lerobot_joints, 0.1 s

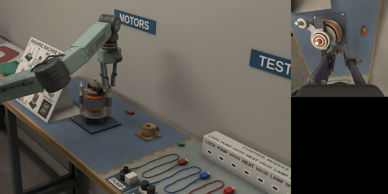R joints 73 111 -72 94 -67 106 124, 674 -175 188, 0 0 -100, 99 -10 0, 23. Torso joints 606. Base. Camera -238 -1481 791, 60 70 -38, 77 -64 4
{"j1.pos": 72.8, "j2.pos": 111.2, "j3.pos": -71.7, "j4.pos": 94.0, "j5.pos": -66.6, "j6.pos": 105.6, "j7.pos": 123.7, "grip.pos": 19, "t1.pos": 605.8, "forward.pos": 0.0, "left.pos": 0.0, "turn_left.pos": 0.0}

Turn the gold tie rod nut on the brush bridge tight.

{"j1.pos": 71.9, "j2.pos": 108.8, "j3.pos": -69.6, "j4.pos": 94.0, "j5.pos": -68.7, "j6.pos": 108.0, "j7.pos": 96.8, "grip.pos": 19, "t1.pos": 605.7, "forward.pos": 0.0, "left.pos": 0.0, "turn_left.pos": 0.0}
